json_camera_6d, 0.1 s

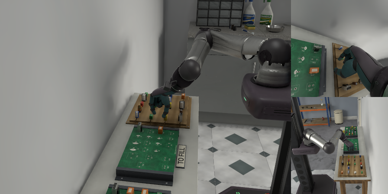R 55 66 1195, -2 91 42, -80 -27 54, 17, tips 15 24 124, 15 69 125, 7 44 74, -10 39 65, -22 39 59. Base. Camera 586, -1 -92 -39
{"arm": {"position": [0.055, 0.066, 1.195], "rotation": [-0.604, 0.324, -0.728, -0.797, -0.269, 0.541], "gripper": 0.017, "thumb": [0.015, 0.024, 0.124], "index": [0.015, 0.069, 0.125], "middle": [0.007, 0.044, 0.074], "ring": [-0.010, 0.039, 0.065], "little": [-0.022, 0.039, 0.059]}, "base": [0.000, 0.000, 0.000]}

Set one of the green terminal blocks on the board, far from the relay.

{"arm": {"position": [0.052, 0.051, 1.228], "rotation": [-0.768, 0.263, -0.584, -0.640, -0.333, 0.692], "gripper": 0.017, "thumb": [0.015, 0.024, 0.124], "index": [0.015, 0.069, 0.125], "middle": [0.007, 0.044, 0.074], "ring": [-0.010, 0.039, 0.066], "little": [-0.022, 0.039, 0.060]}, "base": [0.000, 0.000, 0.000]}
